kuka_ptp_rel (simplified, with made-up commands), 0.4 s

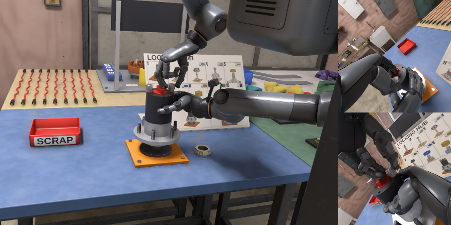R joints -21 0 -31 99 26 -4 45, 479 18 164, 41 87 -26, 91 -42 0, 77, tips 17 1 124, 28 94 124, 6 95 124, -17 94 121. L joints 105 11 -118 78 -84 80 -30, 473 -13 235, 0 0 -100, -36 -93 0, 24, tips 17 -26 124, 25 -67 125, 6 -66 124, -13 -40 67. Torso joints 911. Base. Camera -294 539 505, 76 -55 -36, -56 -83 8

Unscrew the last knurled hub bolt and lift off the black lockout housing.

R: PTP_REL {A1 0.03, A2 -0.06, A3 0.02, A4 -0.04, A5 -0.02, A6 -0.03, A7 -0.01}
R: GRIP(62.2)
R: SET_ring({ring_x 0.0, ring_y 0.1, ring_z 0.0})
L: PTP_REL {A1 7.31, A2 6.14, A3 -4.14, A4 19.60, A5 -24.47, A6 -20.93, A7 -16.54}
L: GRIP(25.5)
L: SET_middle({middle_x 0.0, middle_y -1.1, middle_z 0.6})
